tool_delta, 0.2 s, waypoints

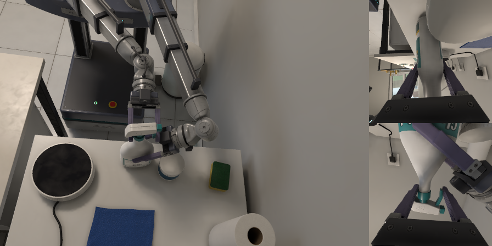R 31 707 304, 8 6 -100, 100 0 8, 63. L 12 818 306, -84 53 -14, 16 0 -99, 56. Camera 914, 18 88 45, 98 -20 0

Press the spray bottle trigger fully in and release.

R500498500500501500479 L501500500500499500490
